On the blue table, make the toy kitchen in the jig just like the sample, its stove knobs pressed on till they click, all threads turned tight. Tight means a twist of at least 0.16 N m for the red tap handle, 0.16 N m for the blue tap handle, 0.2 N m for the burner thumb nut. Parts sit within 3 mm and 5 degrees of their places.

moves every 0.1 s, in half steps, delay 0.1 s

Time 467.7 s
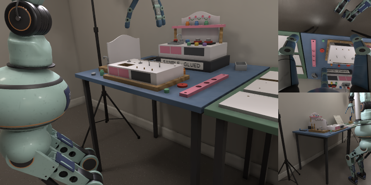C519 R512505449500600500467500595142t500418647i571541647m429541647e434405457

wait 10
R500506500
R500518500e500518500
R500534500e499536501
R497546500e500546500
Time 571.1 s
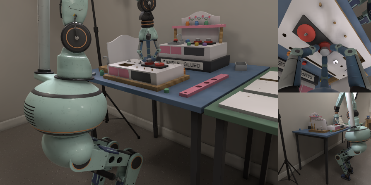C519 R512548513499600502409499542033t500475646i522512647m479512646e453423494

R500500500499430499500
R499500499500460500500
hold
R500500500500498500500
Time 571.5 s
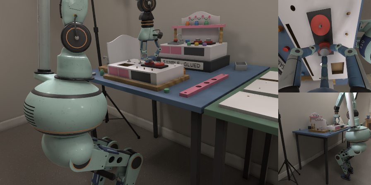C519 R512548513499600502401499489033t500475646i522512647m479512646e453423494

hold
R500500500500502500500t500504500i495497499m504498500
R500500500500508500500
R500500500500514500500t500504500i495497500
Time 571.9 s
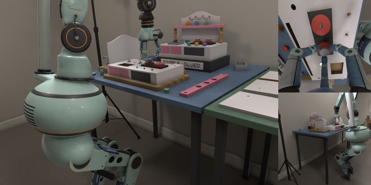C519 R512548513499600502401499489032t500476646i521512647m479512646e453423494

R500500500500530500500t500504500i496498500m504498500
R500500500500550500500t500504500i496498500m499500500
R500500500500578503500t500502499i496498498m504497498
R500500500500598503500t500509496i487493493m513491493
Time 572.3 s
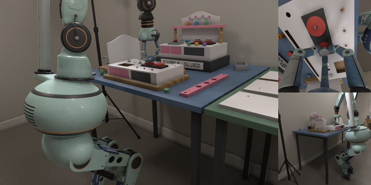C519 R512548513500600502401499512024t500480647i517509647m482512647e453423494

R500500500500608503500t500516492i479489487m522487487
R500500500499610501500t500517491i477488485m524485485
R501500499499614501500
R501500499500610503500m522485486
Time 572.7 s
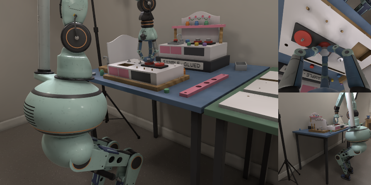C519 R512548513499600502438498579020t500482646i515508646m484511646e453423494

R501500499500610503500i476489485
R501498499500612503500
R501498499499610501500
R501500499499610501500
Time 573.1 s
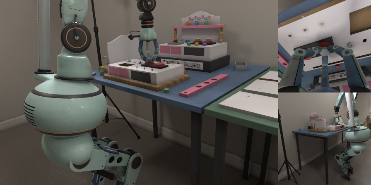C519 R511548513499600502518498598020t500483645i516508646m484511646e453423494

R503500497500612503500
R503498497501610501500
R503498497500612503500
R502500496500610503500i475491485m520485487
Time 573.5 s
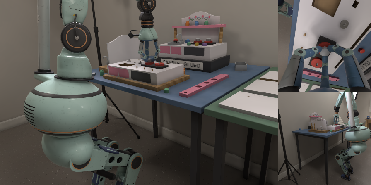C519 R512548513499600502585500553020t500482645i516507646m485511646e453423494

R502500496499610501500
R500498497499612501500
R500498497500610503500
R500500497500612503500i474491485
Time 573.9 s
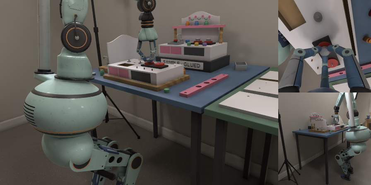C519 R512548513500600501596501472020t500482645i516507646m485510645e453423494

R500500497500612503500
R499498496500610503500
R499498496499608501500
R499500499499610501500
